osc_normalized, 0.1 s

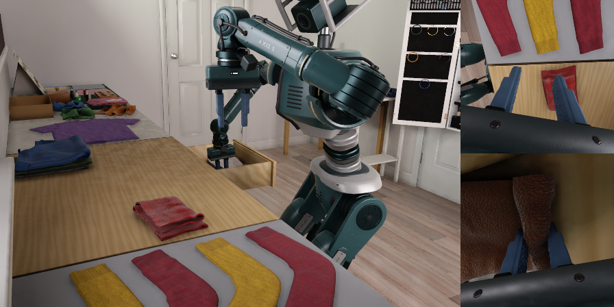R 261 -458 710, -7 -2 -100, 97 23 -7, 23. L 360 327 1125, -1 2 -100, 100 0 -1, 41. Base. Camera 519 1219 1337, -16 -94 -30, -99 17 1

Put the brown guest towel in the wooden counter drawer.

[0.006, 0.002, 0.002, 0.002, -0.004, 0.000, 0.55, 0.000, 0.000, 0.000, 0.000, 0.000, 0.000, 0.25, 0.000, 0.000, 0.000]
